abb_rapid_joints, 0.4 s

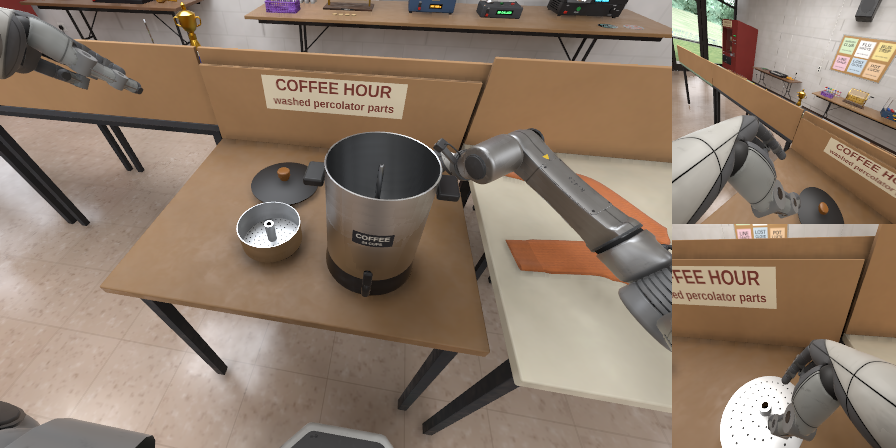R joints 51 41 -37 81 -128 55 -121, 756 -106 61, 9 54 -84, 98 -18 0, 30, tips 13 18 134, 17 83 136, 7 47 80, -11 43 71. L joints 19 88 25 124 -109 86 -75, 518 380 382, 60 -45 -66, -60 -80 0, 33, tips 13 -16 134, 16 -84 136, 6 -47 80, -11 -44 71. Torso joints 560. Camera 133 13 538, 67 10 -73, 15 -99 0
T_ROB_R: MoveAbsJ [50.6,41.3,-36.6,81.4,-127.6,55.1,-121.1], vmax, fine, tool0;
T_ROB_R: g_MoveTo 30.0;
T_ROB_R: Set_thumb [13.3,18.5,134.3];
T_ROB_R: Set_index [16.5,82.8,135.8];
T_ROB_R: Set_middle [7.0,46.7,80.2];
T_ROB_R: Set_ring [-10.7,43.5,71.2];
T_ROB_L: MoveAbsJ [18.7,87.7,25.5,124.3,-108.9,85.9,-74.8], vmax, fine, tool0;
T_ROB_L: g_MoveTo 33.1;
T_ROB_L: Set_thumb [12.9,-16.4,134.2];
T_ROB_L: Set_index [16.3,-84.5,135.9];
T_ROB_L: Set_middle [6.3,-46.8,80.5];
T_ROB_L: Set_ring [-10.7,-43.6,71.4];
Set_torso [559.8];

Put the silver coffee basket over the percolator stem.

T_ROB_R: g_MoveTo 30.6;
T_ROB_R: Set_thumb [13.3,17.8,134.3];
T_ROB_R: Set_middle [7.0,47.3,79.7];
T_ROB_R: Set_ring [-10.7,43.5,71.3];
T_ROB_L: MoveAbsJ [18.6,87.5,25.1,124.6,-109.3,85.7,-74.5], vmax, fine, tool0;
T_ROB_L: g_MoveTo 25.6;
T_ROB_L: Set_thumb [13.5,-20.3,133.8];
T_ROB_L: Set_index [16.3,-78.8,135.4];
T_ROB_L: Set_middle [6.3,-46.8,79.9];
T_ROB_L: Set_ring [-10.7,-43.6,71.3];
